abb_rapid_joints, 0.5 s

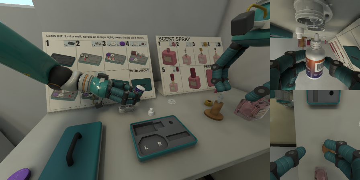R joints 102 100 -87 142 96 -75 60, 313 -289 131, -1 0 -100, 100 6 -1, 32, tips 0 -25 145, 12 24 147, -12 24 147. L joints 108 35 -127 83 -127 -46 121, 467 -95 66, -13 -95 -27, 99 -14 0, 26, tips 0 22 145, 12 -21 146, -12 -21 146. Torso joints 445. Base. Head -14 26. Camera 194 -23 216, 87 -22 -44, -25 -97 0
T_ROB_R: MoveAbsJ [102.3,99.8,-87.0,141.7,96.5,-75.0,59.9], vmax, fine, tool0;
T_ROB_R: g_MoveTo 32.0;
T_ROB_R: Set_thumb [0.0,-25.1,145.5];
T_ROB_R: Set_index [11.5,24.0,146.7];
T_ROB_R: Set_middle [-11.5,24.0,146.7];
T_ROB_L: MoveAbsJ [107.5,34.6,-127.2,82.8,-126.9,-45.9,121.4], vmax, fine, tool0;
T_ROB_L: g_MoveTo 25.7;
T_ROB_L: Set_thumb [0.0,21.6,145.1];
T_ROB_L: Set_index [11.5,-21.0,146.3];
T_ROB_L: Set_middle [-11.5,-21.3,146.4];
Set_torso [444.9];
Set_base [0.0,0.0,0.0];
Set_head [-14.2,25.8];

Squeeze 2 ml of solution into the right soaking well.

T_ROB_R: g_MoveTo 32.2;
T_ROB_R: Set_thumb [0.0,-25.9,145.5];
T_ROB_R: Set_index [11.5,24.1,146.7];
T_ROB_R: Set_middle [-11.5,23.7,146.5];
T_ROB_L: g_MoveTo 11.2;
T_ROB_L: Set_thumb [0.0,9.3,140.6];
T_ROB_L: Set_index [11.5,-11.9,143.4];
T_ROB_L: Set_middle [-11.5,-12.0,144.0];
Set_head [-14.3,25.7];
